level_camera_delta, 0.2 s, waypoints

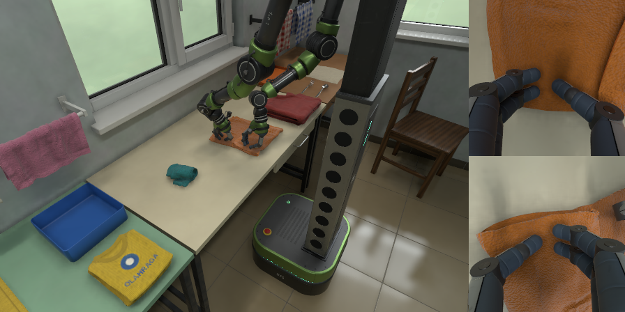R 49 803 1098, -40 91 8, -72 -37 58, 12, tips 0 -14 144, 12 15 146, -12 15 146. L -78 811 1174, -1 91 41, 84 23 -49, 13, tips 0 14 144, 12 -16 146, -12 -15 146. Base. Camera 979, -2 62 78, 100 3 0

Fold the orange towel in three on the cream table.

R499503500500500500505t500497501i500501501m500501501 L500501500500500500504t500503502i500500501m500499501 B500500500
